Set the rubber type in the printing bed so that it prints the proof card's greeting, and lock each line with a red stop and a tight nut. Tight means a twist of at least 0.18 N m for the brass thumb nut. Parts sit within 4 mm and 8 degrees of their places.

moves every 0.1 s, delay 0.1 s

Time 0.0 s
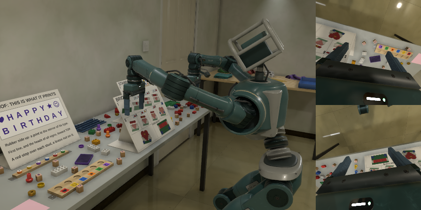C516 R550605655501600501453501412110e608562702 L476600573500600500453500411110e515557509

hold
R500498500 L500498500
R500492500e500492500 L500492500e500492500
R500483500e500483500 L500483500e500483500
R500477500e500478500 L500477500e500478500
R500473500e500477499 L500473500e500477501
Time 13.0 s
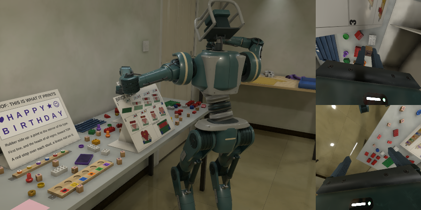C516 R592581767501600500405501470110e666537759 L447631679498600496586500448019e470579609

L452515475e502501498
L449514483500498501500e494498506
L446514490501499500500e486495515
L444513495e481494522
L444513496501500500500e479491526
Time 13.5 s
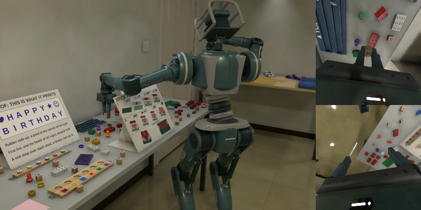C516 R592581767501600500405501470110e666537759 L422638672499600497587499451019e466578614

L445514495501500500500e478488530
L447513495502500500500e476481535
L456510495e479480534
L469507496501500501500e484483529
L483503498e492491517
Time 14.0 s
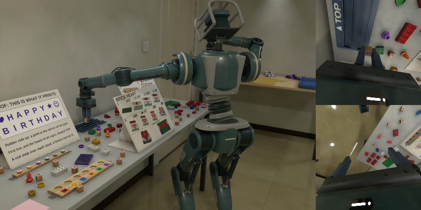C516 R592581767501600500405501470110e666537759 L396644670501600500587499451019e456569631

hold
hold
hold
L498507502
L496514502500499500500
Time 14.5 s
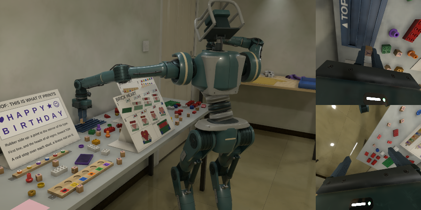C516 R592581767501600500405501470110e666537759 L393646670500600500587500451019e455568633

L497518501
L499518499
L499513499
L499508498
L499504498
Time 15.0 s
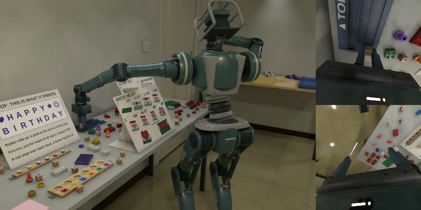C516 R592581767501600500405501470110e666537759 L392653670500600500588500452019e453567639

L498502497
hold
hold
hold
L500500500500500501512
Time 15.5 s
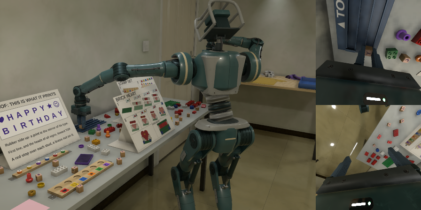C516 R592581767501600500405501470110e666537759 L392654669500600500588500452019e453567640

hold
L499500500500500500500
hold
hold
hold
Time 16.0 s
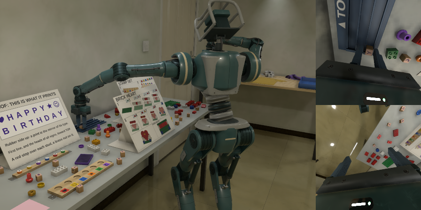C516 R592581767501600500405501470110e666537759 L392654669500600500588500452031e453567640

hold
hold
L501501499
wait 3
R497513504500498500460 L500485501
R494527508500495501460 L503470501
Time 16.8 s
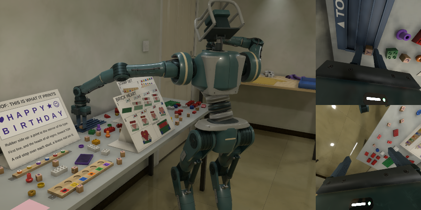C516 R591583768501600500405501469105e666538760 L392652669500600500588500452031e453567638

R492538512500493501460 L517464502e512504465
R490545514500493500460 L530464502e517503459
R489548514500492500460 L539466502e520505460
R490549514500492500460 L544469503e521509465
R490548514501492501464 L547470506
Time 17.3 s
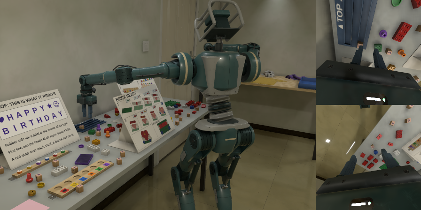C516 R587604774500600499410500457065e661550765 L405635670499600500588501452031e462570618

R490549514501492501500 L548472508
R491550513500491500500 L548472510
R491550513500491500500 L547472512e511504487
R491549512501492500500e485522504 L546472514
R492547512501493500500e486520503 L545472517
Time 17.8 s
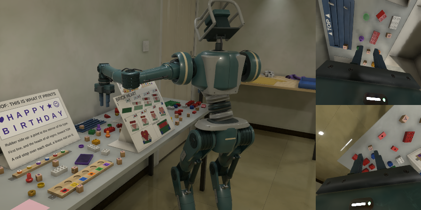C516 R582631781501600499418500443033e654563768 L431620674499600500588501452031e469572608

R494537509501494501500e488516502 L544472521
R495526506500495501500 L543472523500500499500
R497512504 L542471525e487498516
L541472527e483496521
L539473530e479491529
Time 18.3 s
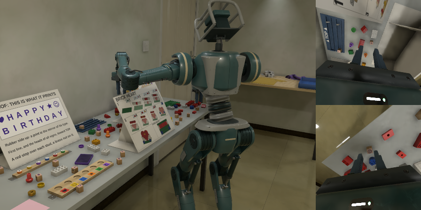C516 R580646785500600499423500436033e650568769 L454604684499600500588501452031e464571614

L538474532500500499500e477489535
L536474534e477484540
L535474536
R500500500 L533475538
L531476539
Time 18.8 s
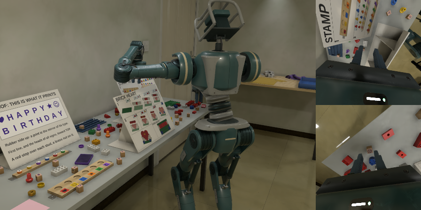C516 R580646785500600500423500436033e650568769 L476588704499600500588501452031e453562638

L529476540
L527477539
L521482532
L515488523
L508494512
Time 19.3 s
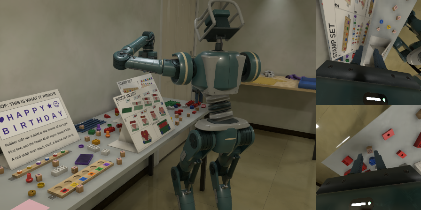C516 R580646785500600500423500436033e650568769 L489578720500600500588500452031e452552663

hold
hold
hold
hold
R499515499500499500500
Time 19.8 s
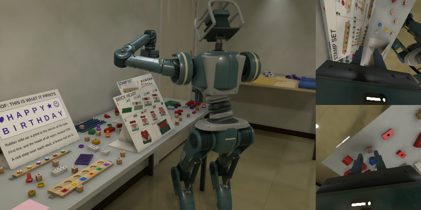C516 R580646785500600500423500436033e650568769 L490577722500600500588500452031e452552664

R497528498
R498529499
R499521500
R500512500
hold
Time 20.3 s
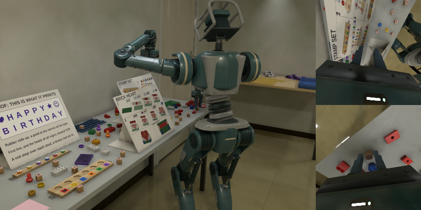C516 R579657784500600500424500436033e647574768 L490577722500600500588500452031e452552664

hold
R500500499500499500477
hold
hold
hold
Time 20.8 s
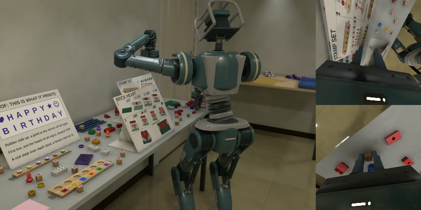C516 R579658784500600500424500435020e647574768 L490577722500600500588500452031e452552664

hold
hold
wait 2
R500484500501501500500
R500466500501504500500
R500452500500517500500
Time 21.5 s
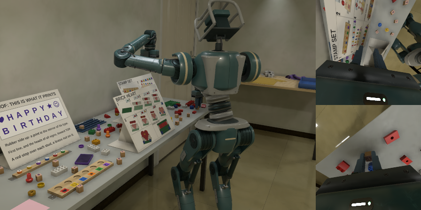C516 R579651784500600501422500437019e649571769 L490577722500600500588500452031e452552664

R500446499499532500500
R500443500499539500500
R500442499499540500500
R500442499499540500500
R500443500499540499500e500471497
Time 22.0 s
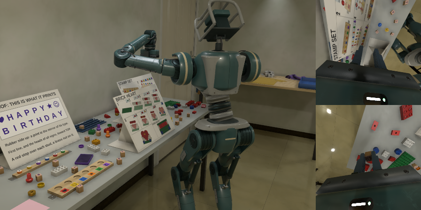C516 R579617784500600500400500508019e653557768 L490577722500600500588500452031e452552664

R500443500499540499500e500468495
R499443499500540500500 Le501496498
R501443499500539500500
R504444500500539500500 L500499500
R517450501500540500500
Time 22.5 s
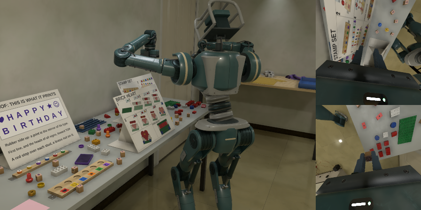C516 R580589784500600501427500568019e652540764 L490577722500600500588500452031e452551663

R532460501499540500500
R546476502499540500500
R554491503500540500500e546497483
R558499503500540500500e549502480
R558500502499540500500
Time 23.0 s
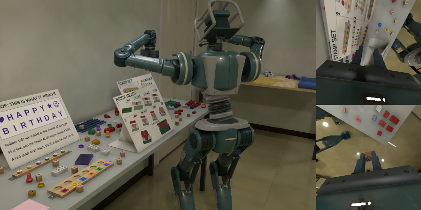C516 R604577785500600501494499600019e673536755 L490577722500600500588500452031e452551663

R558501502499540500500
R556501503500539499500
R549500502500534499500
R539500502499527500500
R522500502500516500500
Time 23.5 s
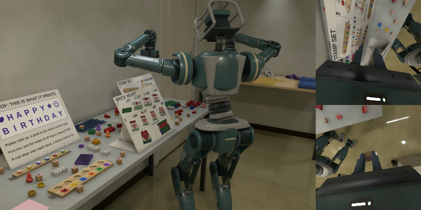C516 R632577785499600500557500582019e692543743 L490577722500600500588500452031e452551663

hold
R500500500
hold
B499500501
B498503506
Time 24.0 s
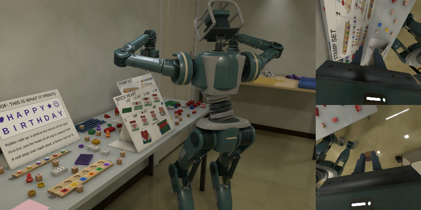C516 R634577785500600501560499580019e693544743 L490577722500600500588500452031e452551663

B495508516
B491513529
B487518540
B484522550
B481526559
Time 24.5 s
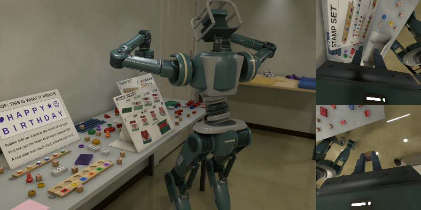C516 R610577781500600501548500587019e677544747 L476577699500600500594500465031e448551639

B478529566
B476532572
B475533576
B474534577
B474533577
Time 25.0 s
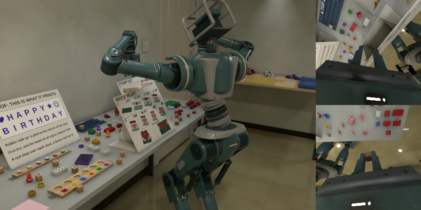C516 R564577764500600500522500597019e640544750 L459577648500600500600500492031e448551584

B475532575
B476531572
B478529566
B481526559
B484522550
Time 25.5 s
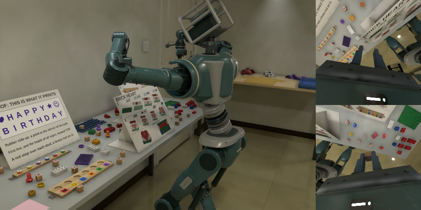C516 R532577740500600501499499600019e605544743 L456577603500600500599500515031e462551533

B488518540
B491513529
B495507517
B499503507
B502504508
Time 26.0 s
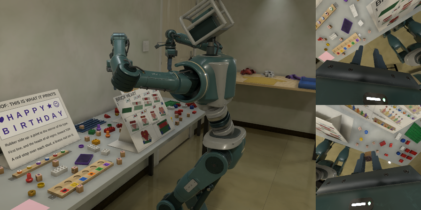C516 R520577729499600501490499599019e592544739 L458577585500600500597500525031e471551516

B506508518
B509514531
R498500498500500499500 B512520542
R499500499 B514525552
B516529561
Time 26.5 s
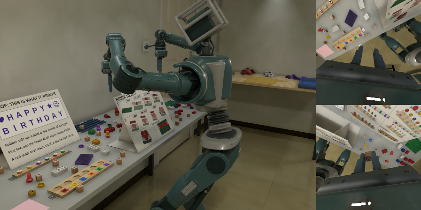C516 R497577717500600500477500597019e567544736 L453577566500600500593500537031e475551500

B518533568
B519535572
B519536575
B520537577
B520536577
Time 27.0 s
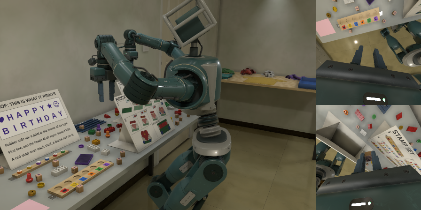C516 R452577681500600500452500588019e515543717 L452577524500600500579500561031e490551465

B519535575
B518533571
B517531564
B515527557
B513522548
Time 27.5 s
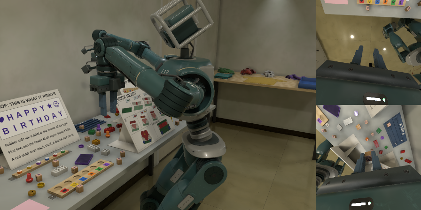C516 R420577633500600500430500571019e472543689 L462577482500600500560500580031e513551438

B511517538
B508512527
B504507515
hold
hold
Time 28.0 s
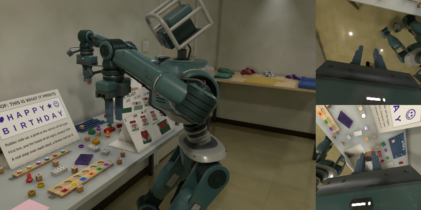C516 R414577620500600500425500566019e460543676 L466577472500600500554500584031e522551431

hold
hold
hold
hold
hold
R498509510500512500500
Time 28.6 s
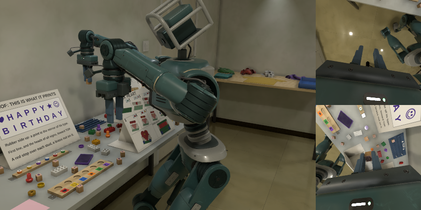C516 R414577621500600500425500566019e460544677 L466577473500600500554500584031e522551431

R496518520500524500500
R495524527499532500500
R494526530500535500500
R493528531500537499500
R492528530500537500500
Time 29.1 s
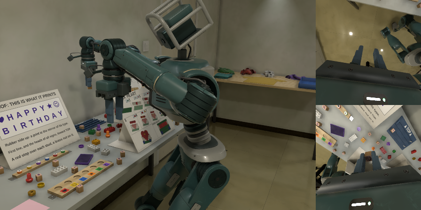C516 R411590635500600500474500596019e467551683 L466577473500600500554500584031e522551431

R490528529500537500500
R489529529500538500500
R488529528500538500500
R487529527500537500500
R485530525500537500500e502503501
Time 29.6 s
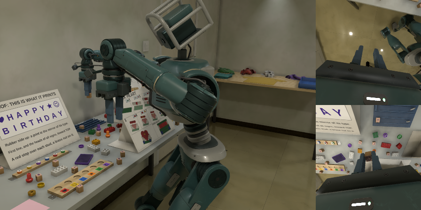C516 R406606651500600500543500590019e472558687 L466577473500600500554500584031e522551431

R484531524500537500500e500501500
R483529523500537500500
R482530522500537500500
R480531521500537500500
R479531520500537500500
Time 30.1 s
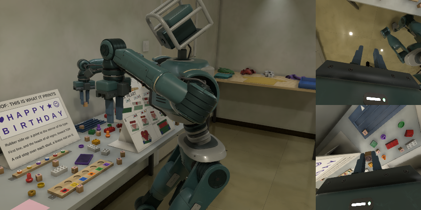C516 R397623663500600500591500541019e468559685 L466577473500600500554500584031e522551431

R478530518500537500500
R477530518500538500500
R477531517500538500500
R478530517500536500500
R481525514500530500500
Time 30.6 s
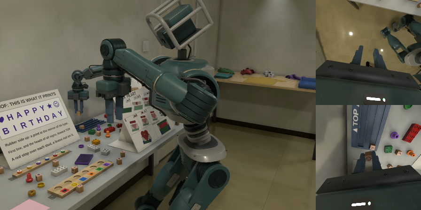C516 R386638673500600500598500479019e457563678 L466577473500600500554500584031e522551431

R485518510500523500500
R492510505500513501500
R497503502
hold
hold
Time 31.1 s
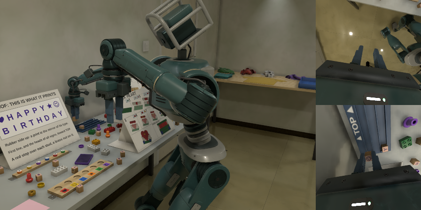C516 R381644677499600500588500452019e453566674 L466577473500600500554500584031e522551431

R502508498e498498499
R503517496e497502497
R502521497
R501521499
R500516499
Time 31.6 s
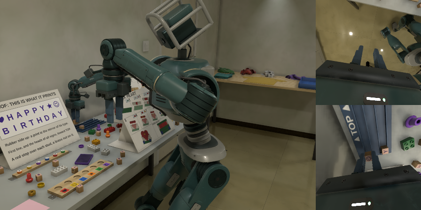C516 R382653676500600500588500452019e451568673 L466577473500600500554500584031e522551431

R499510499
R498505498
R498503497
hold
hold
